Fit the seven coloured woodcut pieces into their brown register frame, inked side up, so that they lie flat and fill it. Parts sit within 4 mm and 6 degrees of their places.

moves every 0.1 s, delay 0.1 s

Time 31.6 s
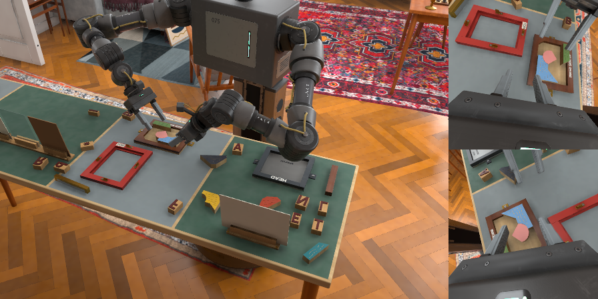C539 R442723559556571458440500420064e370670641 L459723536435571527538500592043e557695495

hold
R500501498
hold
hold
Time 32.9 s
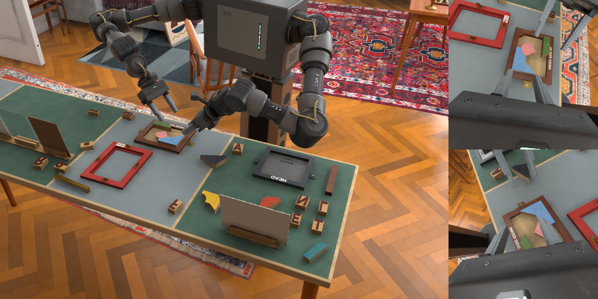C539 R452722573555571455437499422064e380671655 L470722552434571527538501592043e567695510

B502500531
L502501499 B501500548
R504499501 L504499501500500500500 B500500558
L503500500 B500500561
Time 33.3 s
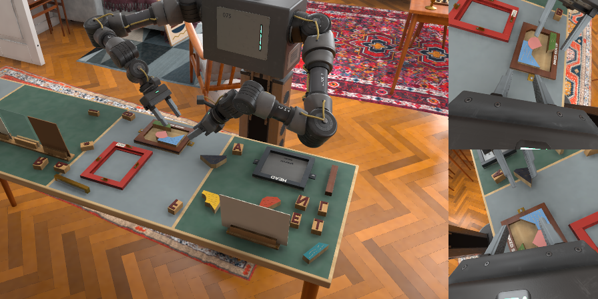C539 R457723565559571460444500417064e380671642 L476724545433571522531500595043e578695513

R500501499 B500500556
B500500543
B500500525
L499500502
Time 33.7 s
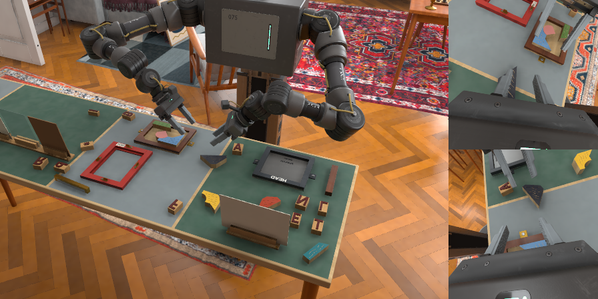C539 R472723553564571471458500409064e382671616 L494723537430571510515500599043e599694522

R498501502 L498500502
L498501501
hold
hold
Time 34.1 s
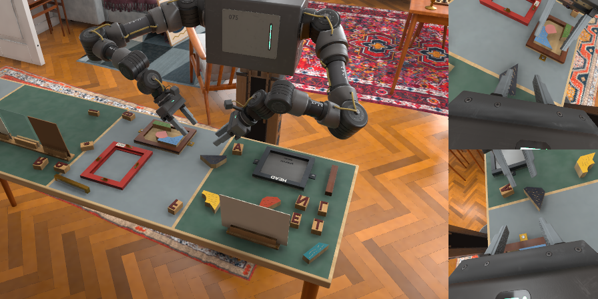C539 R473723552565571471460500409064e383671614 L495723537430571509513500599043e601694523

hold
hold
hold
R501502495 L503502495500499500500
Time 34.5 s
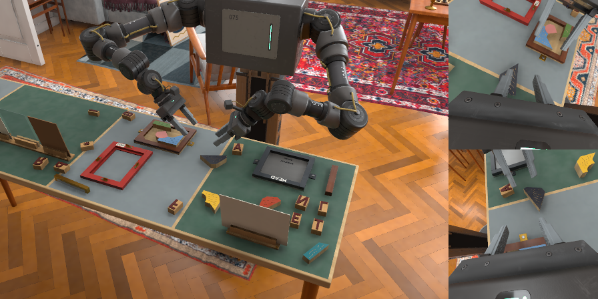C539 R473723552565571471460500409064e383671614 L495723537430571509513500599043e601694523

R503502487500500501500 L509502488500497500500
R506503475501500502500 L517503478500495499500
R509505465501500502500 L524504468501493498500
R511506457501500502500 L529504460501491498500
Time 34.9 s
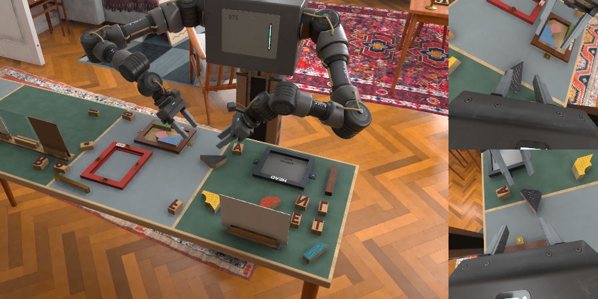C539 R474724547564572472460500409064e385671609 L499723532430571506509500600043e605694523

R511507453501500503500 L532504457500490498500
R512506451501501504500 L533504456500489498500
R512505450501501503500 L534505455501489498500
R512506450501500503500 L534505456501490499500
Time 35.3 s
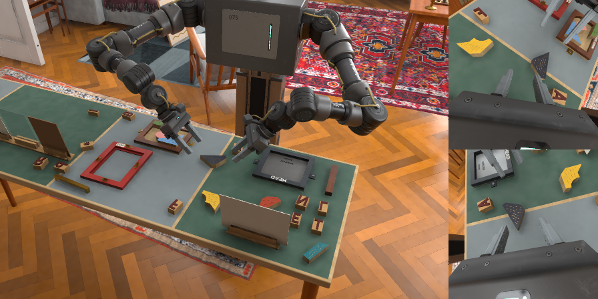C539 R479726527561575473460500409064e395671592 L512725514432573497495499600043e617690524

R511506450501500503500 L533504456500490498500
R511507450501501504500 L533504455500489498500
R511506450501501504500 L534504455500489498500
R511506454 L534504455500490498500
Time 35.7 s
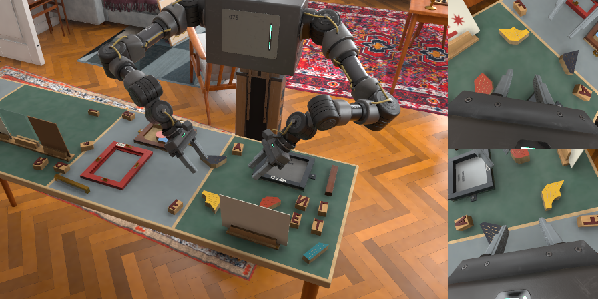C539 R483728506558578475459501409064e411669575 L526726494435575488479498598043e626687526

R510505458500501503500 L534504455500490498500
R507505466500501503500 L533504456500489498500
R506503473500500502500 L534504456501489498500
R504503482500500501500 L534504456501489498500
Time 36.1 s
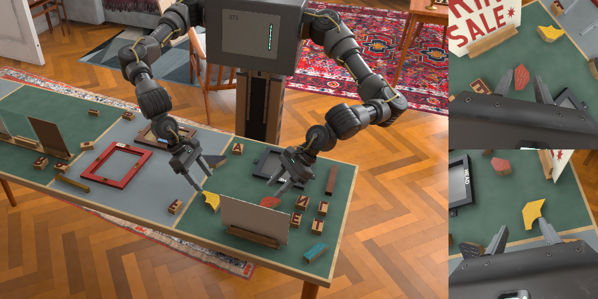C539 R488730488555580476459500409064e430665563 L541728475440577479465498594043e631683526

R502502489 L533504456500489498500
L533504456500489497500
R499501499 L533504457500490497500
L531504460500490498500
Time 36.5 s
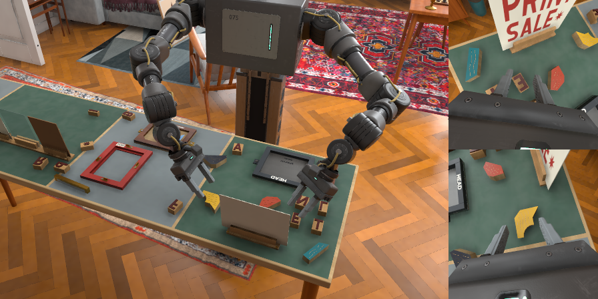C539 R489731482554581476459500409064e438663559 L556729456446579471450498587043e630679524

L528504463500491498500
L523503469500493498500
L518502476500494499500
L511502485500496499500
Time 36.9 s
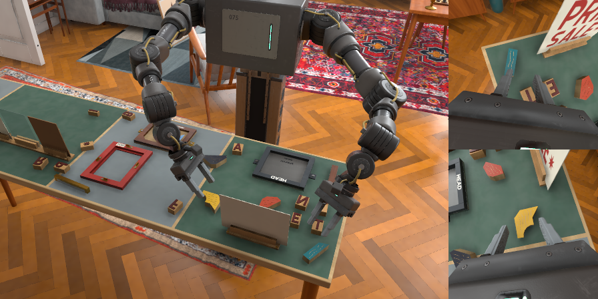C539 R489731482554581476459500409064e438663559 L568731440452581465440499580043e624674520

R500501500 L507501491500497499500
L503501496
L501501498
hold
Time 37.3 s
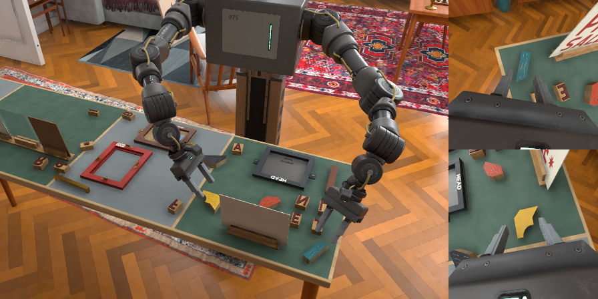C539 R489731482554581476459500409064e438663559 L572731435455581463436499577043e621672519

hold
hold
hold
R504505498
R507510497
